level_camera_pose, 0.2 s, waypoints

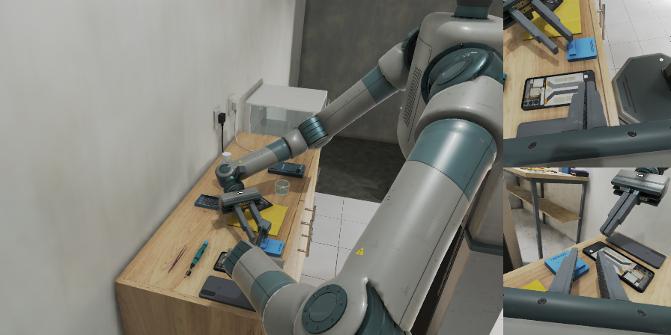R 42 677 847, 41 28 -87, -90 0 -43, 32. L 53 678 717, 19 70 69, 96 0 -26, 2. Base. Camera 726, 2 47 88, 100 -3 0
R510669462541528413410500457032 L513669429519570569596500474002 B500500500

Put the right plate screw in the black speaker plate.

L514670429520570569596500472005
